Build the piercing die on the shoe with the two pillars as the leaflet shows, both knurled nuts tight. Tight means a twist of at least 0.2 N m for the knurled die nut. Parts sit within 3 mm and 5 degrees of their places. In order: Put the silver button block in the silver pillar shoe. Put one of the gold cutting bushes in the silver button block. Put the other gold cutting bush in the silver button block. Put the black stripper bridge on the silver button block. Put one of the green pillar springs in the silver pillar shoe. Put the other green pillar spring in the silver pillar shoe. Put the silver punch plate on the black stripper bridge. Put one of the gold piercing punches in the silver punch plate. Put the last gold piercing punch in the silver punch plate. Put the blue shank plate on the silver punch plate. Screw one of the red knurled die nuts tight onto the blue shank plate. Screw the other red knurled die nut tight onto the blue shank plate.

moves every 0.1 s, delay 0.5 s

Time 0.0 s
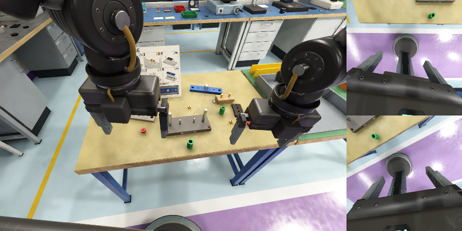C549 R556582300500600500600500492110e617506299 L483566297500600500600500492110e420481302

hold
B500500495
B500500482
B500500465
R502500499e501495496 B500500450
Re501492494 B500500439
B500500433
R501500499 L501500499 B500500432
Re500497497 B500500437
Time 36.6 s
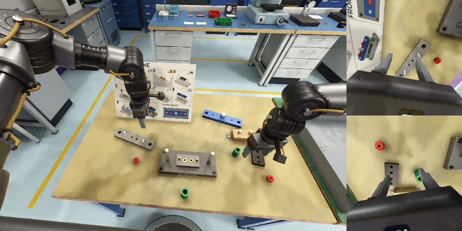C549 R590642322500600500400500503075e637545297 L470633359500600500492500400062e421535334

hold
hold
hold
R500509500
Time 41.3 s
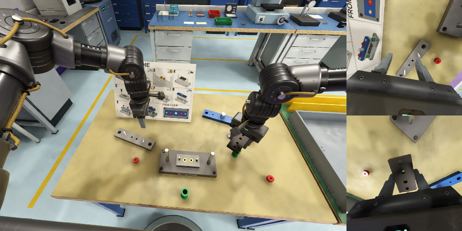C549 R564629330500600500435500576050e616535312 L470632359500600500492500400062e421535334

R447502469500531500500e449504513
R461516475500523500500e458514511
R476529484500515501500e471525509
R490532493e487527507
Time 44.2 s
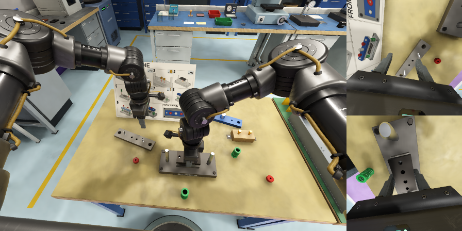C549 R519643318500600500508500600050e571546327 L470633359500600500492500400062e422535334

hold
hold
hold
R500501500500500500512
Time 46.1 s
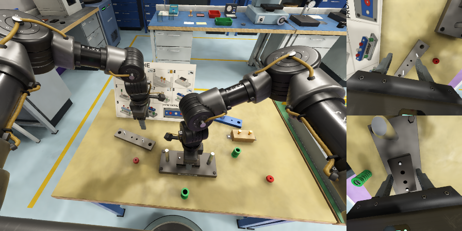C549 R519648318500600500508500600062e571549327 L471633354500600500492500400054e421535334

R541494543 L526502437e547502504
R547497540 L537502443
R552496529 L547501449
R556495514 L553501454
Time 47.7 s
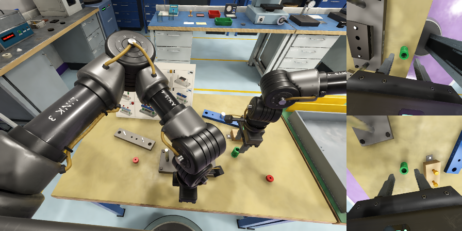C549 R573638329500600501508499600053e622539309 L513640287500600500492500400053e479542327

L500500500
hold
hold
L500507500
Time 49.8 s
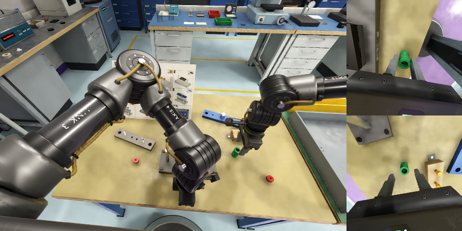C549 R573640328500600501508499600053e622540309 L513651287500600500492500400028e480552328

L500478500
L500474500
L500476500
L500482500
L500490500
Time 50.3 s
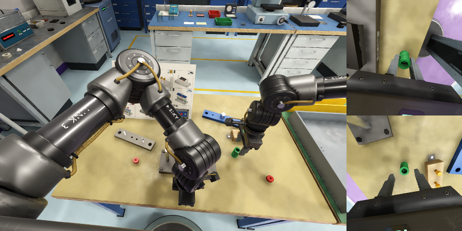C549 R573640328500600501508499600053e622540309 L513649287500600500492500400028e480550327

hold
hold
hold
hold
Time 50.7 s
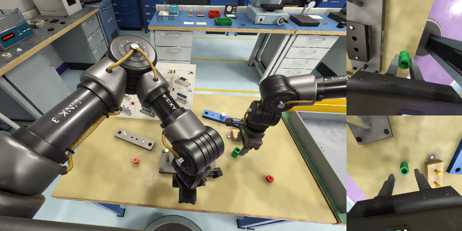C549 R573640328500600501508499600053e622540309 L513640287500600500492500400028e479542328

L495493508
L490485518
L484476530
L479470538
L476465545e448466507
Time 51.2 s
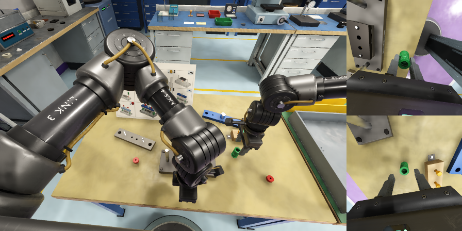C549 R573640328500600501508499600053e622540309 L513639287500600500492500400028e479542327

L475463547
L476464546
L479470541
L484487530
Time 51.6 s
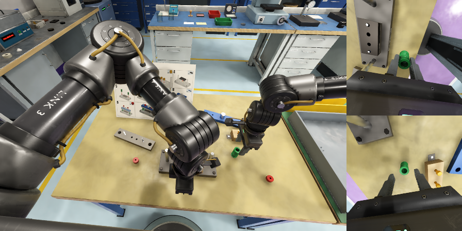C549 R573640328500600501508499600053e622540309 L509632295500600500492500400028e466534331

L491504518
L496510508
hold
hold
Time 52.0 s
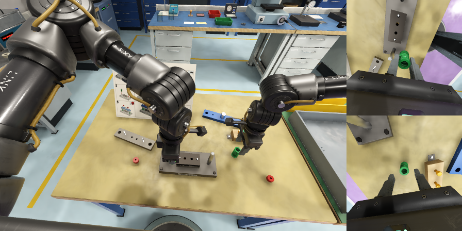C549 R573639328500600501508499600053e622540309 L500618313500600500492500400028e446522332

hold
hold
hold
hold
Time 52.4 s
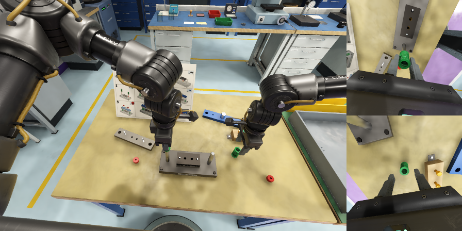C549 R573639328500600501508499600053e622540309 L496618319500600500492500400028e442524332

hold
L500506499
L500512499
L500517500
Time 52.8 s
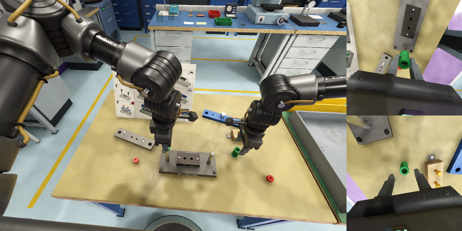C549 R573639328500600501508499600053e622540309 L496618319500600500492500400028e443524333

L500518500
L500522500
L500525500e507517503
L500528500
L500528500
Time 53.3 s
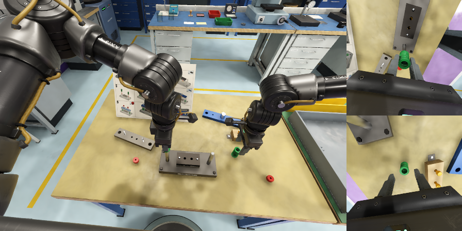C549 R573639328500600501508499600053e622540309 L496621319500600500492500400028e443527334

L500528499
L500527500
L499523500
L499517500
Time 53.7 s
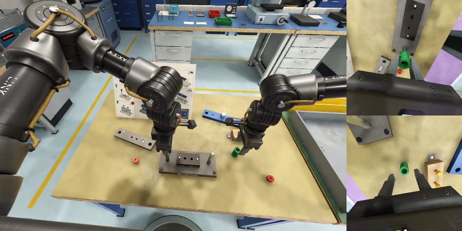C549 R573639328500600501508499600053e622540309 L496630319500600500492500400028e445534335

L500509499
hold
hold
R500508500 L500501500500500501513
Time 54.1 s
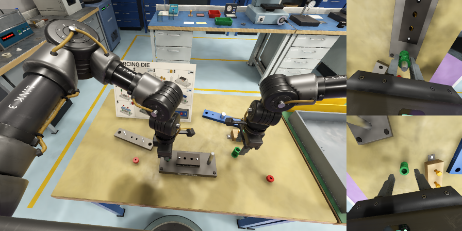C549 R573639328500600501508499600053e622540309 L496641319500600500492500400028e447543336

R500516500
R500521500
R501520500
R500518500
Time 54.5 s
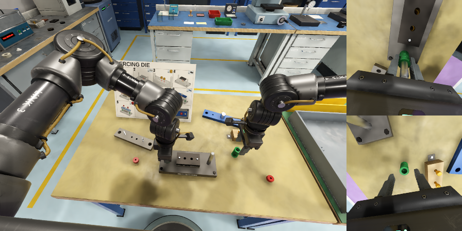C549 R573639328500600501508499600053e622540309 L496645319500600500492500400028e447545337

R499516499500500500460e497509503 L500498500
R499510499500500500460 L500489500
R500504500500500500460 L499480501
R500501500500500500460 L494473504500501500500
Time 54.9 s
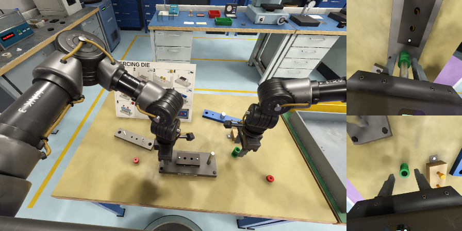C549 R573645328500600500508500600053e622545310 L496645319499600500492500400041e448545336

L487473508500503500533
L473486518500506500500e468484499
R500500500 L461501527499508499500e456495499
L453511533499510500500
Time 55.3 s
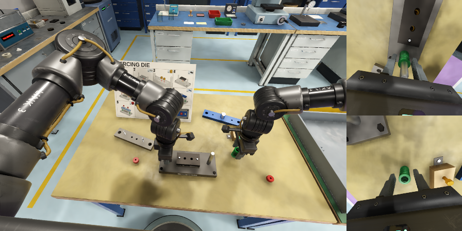C549 R573651328500600500508500600034e621548311 L497643319499600500492500400041e447542336

R500499500 L451512535500511500500
R500492500 L451512534500511500500
R500484500 L452512533500510500500
R500477500 L455511531500509500500
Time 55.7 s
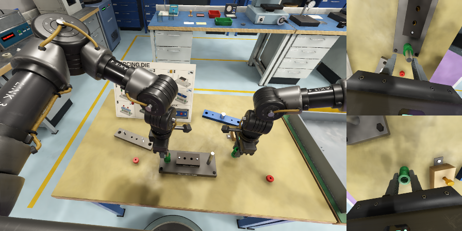C549 R573651329500600500508500600028e620548311 L489635324499600501487500401056e435536336

R500474499 L461509527501509500500e470501492
R500476500 L470507521501507500500
R500482500 L480504515501505500500
R501490500 L489502508
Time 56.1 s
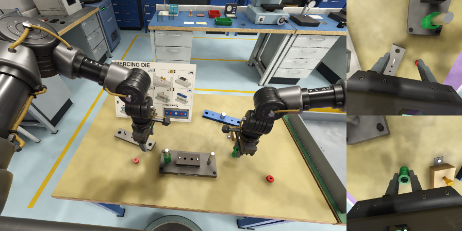C549 R573649328500600500508500600028e621546310 L471640338500600500473499404074e417539334

hold
R500499500
hold
hold
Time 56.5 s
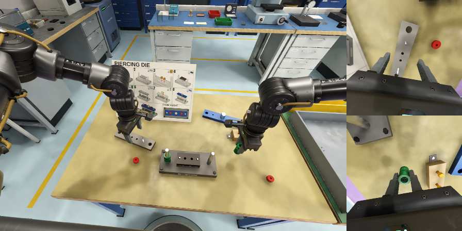C549 R574640328500600500508500600028e623540309 L457643348500600500462500407074e408540331

R491493496
R481486493
R469476489e479480510
R461470485e472474512
R454464482500500500500
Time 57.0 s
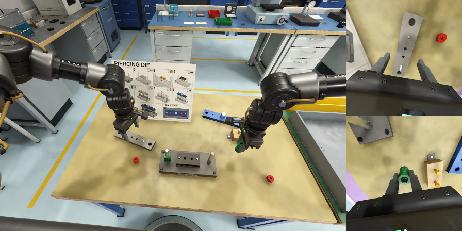C549 R573638328500600500508500600028e622539309 L455643349500600500461500408074e407540331

R451463481
R453465482
R457470484
R470487488
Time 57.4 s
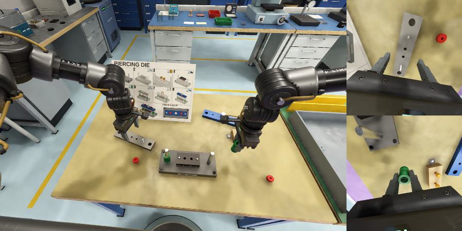C549 R563630324500600501508499600028e615532312 L455643349500600500461500408074e407540331

R482504493
R493510497
hold
hold
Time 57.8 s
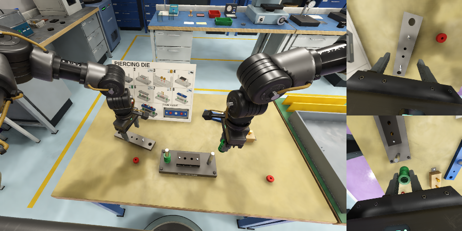C549 R545617318500600501508499600028e600522316 L455643349500600500461500408074e407540331

hold
hold
hold
hold
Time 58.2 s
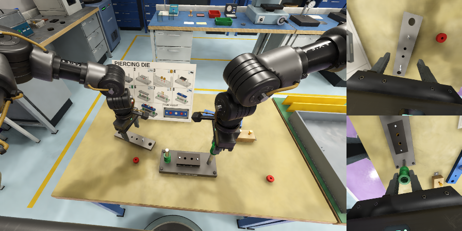C549 R540618316500600500508500600028e595523318 L455643349500600500461500408074e407540331

hold
hold
hold
hold
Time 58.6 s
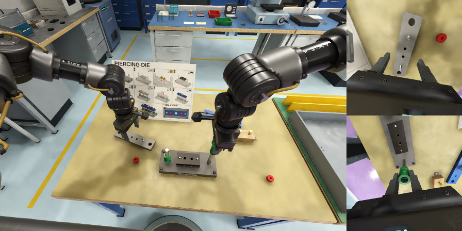C549 R540618316500600500508500600028e595523318 L455643349500600500461500408074e407540331

R501500500
hold
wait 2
R500505500
R500511500e496506503
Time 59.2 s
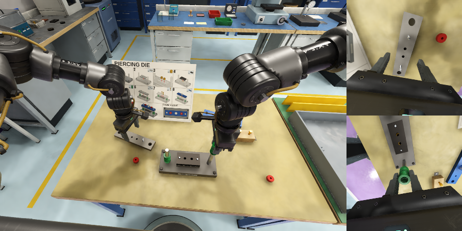C549 R540618316500600500508500600028e595523318 L455643349500600500461500408074e407540331

R500517500
R500518500
R499522500
R500526500
R500528500
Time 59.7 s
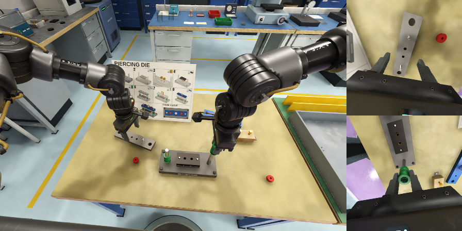C549 R541620316500600500508500600028e595524319 L455643349500600500461500408074e407540331

R500528500
R500528500
R501527500
R501523499
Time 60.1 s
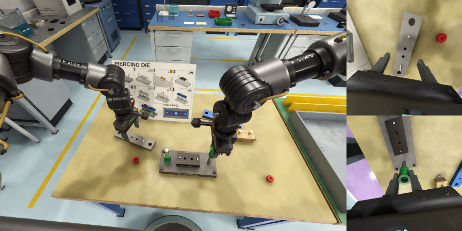C549 R540628316500600500508500600028e594532321 L455644349500600500461500408074e407540331

R501517499e497511502
R500509500e496505501
hold
hold
